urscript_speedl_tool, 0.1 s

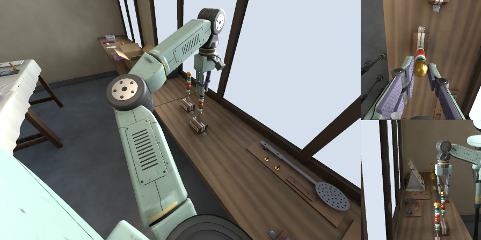R 102 302 534, 1 100 0, 82 -1 57, 23. Base. Camera 1337, 0 68 73, 100 0 0

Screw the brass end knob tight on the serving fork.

speedl(in_tool([0.000, 0.000, 0.000, 0.03, 0.00, 1.92]), a=5)
rq_move(230)
set_base([0.000, 0.000, 0.00])
